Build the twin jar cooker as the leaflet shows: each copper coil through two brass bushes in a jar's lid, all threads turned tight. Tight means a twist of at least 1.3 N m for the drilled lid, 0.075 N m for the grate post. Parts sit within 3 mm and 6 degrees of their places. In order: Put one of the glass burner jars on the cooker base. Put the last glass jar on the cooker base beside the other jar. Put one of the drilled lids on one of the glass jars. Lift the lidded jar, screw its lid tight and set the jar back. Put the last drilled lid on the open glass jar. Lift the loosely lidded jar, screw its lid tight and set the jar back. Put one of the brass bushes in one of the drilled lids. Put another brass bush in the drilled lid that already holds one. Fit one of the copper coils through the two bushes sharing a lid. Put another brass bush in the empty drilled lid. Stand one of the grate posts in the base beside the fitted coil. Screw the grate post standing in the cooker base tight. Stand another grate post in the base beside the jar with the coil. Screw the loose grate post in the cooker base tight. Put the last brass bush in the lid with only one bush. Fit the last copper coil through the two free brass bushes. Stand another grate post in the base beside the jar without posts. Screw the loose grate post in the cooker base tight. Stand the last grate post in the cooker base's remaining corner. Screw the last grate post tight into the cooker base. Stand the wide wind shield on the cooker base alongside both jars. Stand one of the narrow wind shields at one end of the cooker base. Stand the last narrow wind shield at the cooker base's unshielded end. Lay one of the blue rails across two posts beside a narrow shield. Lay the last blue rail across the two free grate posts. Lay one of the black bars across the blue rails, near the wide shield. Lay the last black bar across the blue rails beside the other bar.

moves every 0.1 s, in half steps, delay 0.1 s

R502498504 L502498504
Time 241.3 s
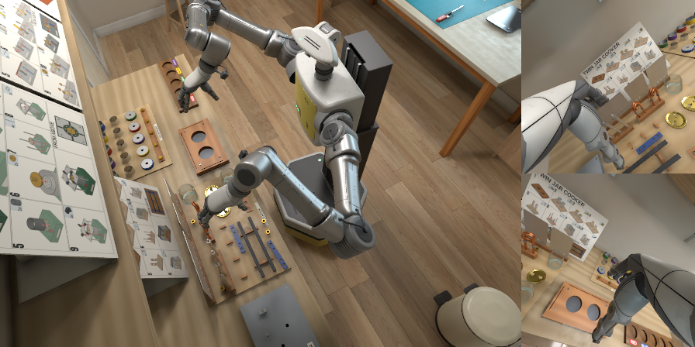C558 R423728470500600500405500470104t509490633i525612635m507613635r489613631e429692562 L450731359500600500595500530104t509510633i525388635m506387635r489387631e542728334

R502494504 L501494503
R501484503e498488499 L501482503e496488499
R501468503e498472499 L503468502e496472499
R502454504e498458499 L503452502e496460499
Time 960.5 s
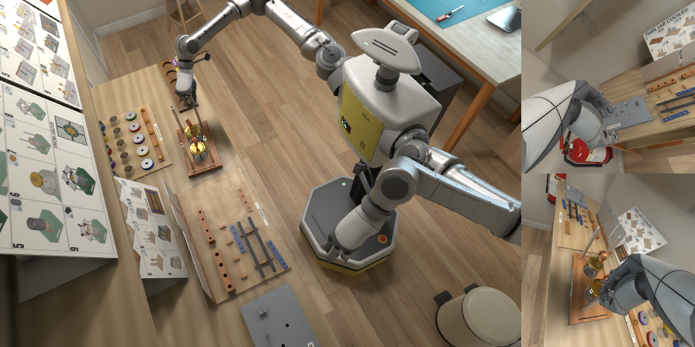C558 R405757499500600500477500403001t517541634i526556634m506560636r489547560e484685561 L530702320500600500577500564035t514475634i526423636m507423635r489457571e633670305

R501496499503552500500t503523491
R503496500501566501500t503523491
R501496501499570501500t503523491
R500498500499570501500t502515495i498496499m500488495
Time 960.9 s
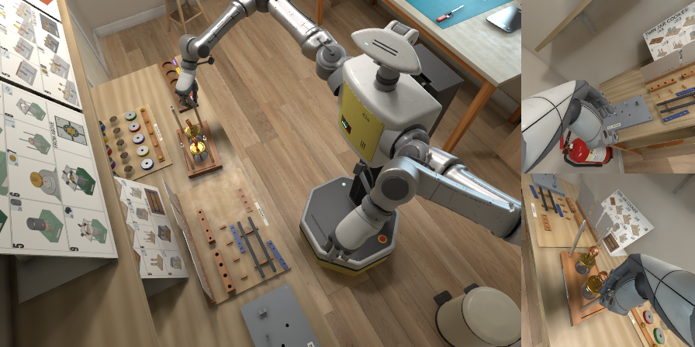C558 R405757499500600501445501417001t517542634i526556634m506561636r489547560e490683565 L530702320500600500577500564035t514475634i526423636m507423635r489457571e633670305

R499496499499564501500t501514495m500488494
R499496499499542501500t502517493i498496498m500486493
Rt502520492i498496498m499485492
Rt503523491i498495498m499484492
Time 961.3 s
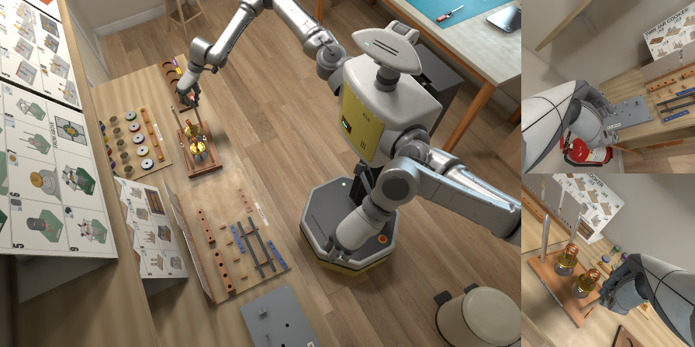C558 R405757499500600500419500441001t517541634i525555634m507561636r489547560e492683567 L530702320500600500577500564035t514475634i526423636m507423635r489457571e633670305

Rt503523490
R500498503500504500500t503523491i499495498
R500498503501524499500t503523491
R500498503501546499500t503523491
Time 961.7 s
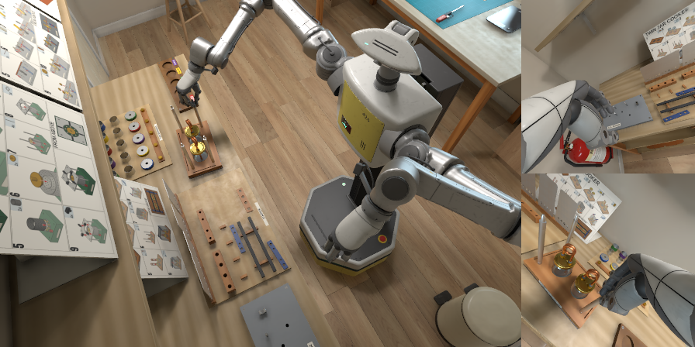C558 R405757499500600500417500444001t517541634i525554634m509562636r489547560e493683567 L530702320500600500577500564035t514475634i526423636m507423635r489457571e633670305

R499498501500558500500t502520492i499498499m497485492
R499498501499556501500t502517494i499500500m497485493
R499496504501536501500t503520492m497482491
R499496504501516501500t503522491i499500500m498481490
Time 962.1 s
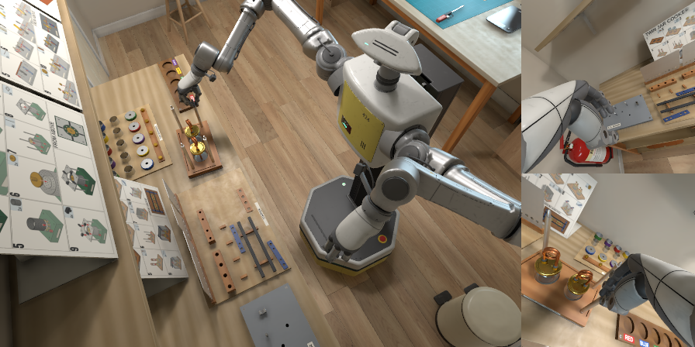C558 R405757498500600500403500478000t517541634i525553633m507562637r489547560e491684566 L530702320500600500577500564035t514475634i526423636m507423635r489457571e633670305

Rt503523491i499499500e497492495
Rt503523490i500499499m501483491
Rt503523491i499498499m502486493
Rt502522491i499497499
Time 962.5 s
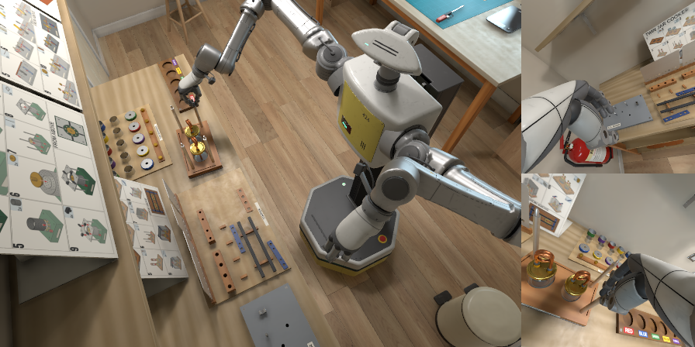C558 R406757499499600500402499481000t517542634i526554634m506560636r489547560e491683566 L530702320500600500577500564035t514475634i526423636m507423635r489457571e632670305

Rt502521491i497493497m500486493
Rt501514494i499499498m501492495r500499502
Rt499499499i501510501m501503498r500497507
Rt498489500i501516502m501510499r500499507
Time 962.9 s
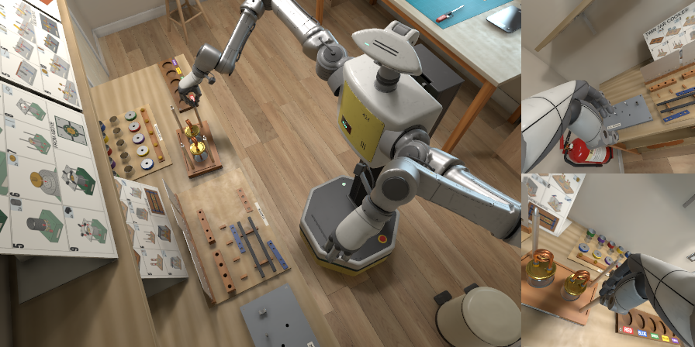C558 R406757499499600501402500481000t517542633i525554633m505561636r489546562e491683566 L530702320500600500577500564035t514475634i526423636m507423635r489457571e632670305

Rt498487501i501516502m501511500r500499506
Rt498488501i499511501m501508501r500499505
Rt499495500i499504500
Rt500499500
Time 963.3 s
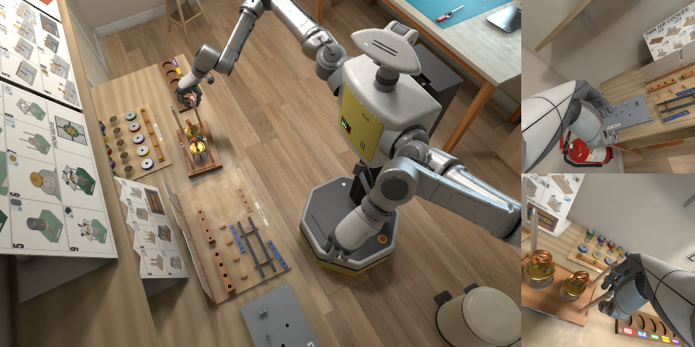C558 R405757499500600500402500481027t515529634i526572635m507572635r489544570e491683566 L529702320500600500577500564035t514475634i526423636m507423635r489457571e632670305

Rt500501500i500499500m500499500
Rt500501500
hold
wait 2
R503490500
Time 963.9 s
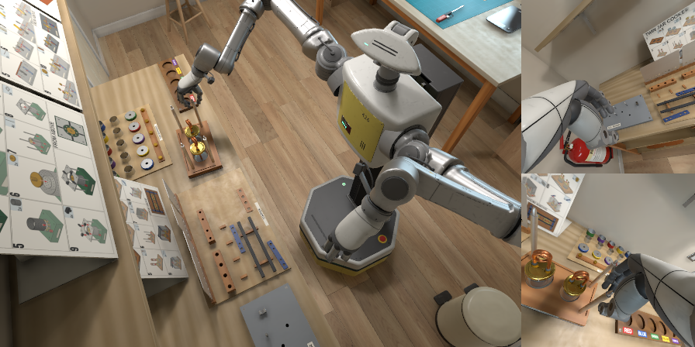C558 R405757499500600500402500481026t515529634i525572635m507571635r489544571e491683566 L530702320500600500577500564035t514475634i526423636m507423635r489457571e632670305

R503478500
R503462500
R503452500
R503454500
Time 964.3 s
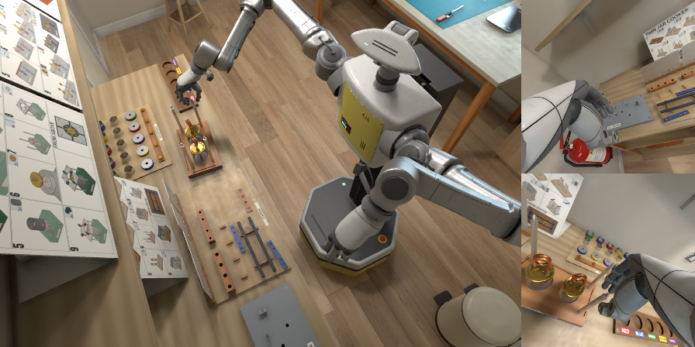C558 R405750499500600500402500481026t515529634i525572635m507571635r489544571e493682566 L530702320500600500577500564035t514475634i526423636m507423635r489457571e633670305

R503462500
R501478501
hold
hold
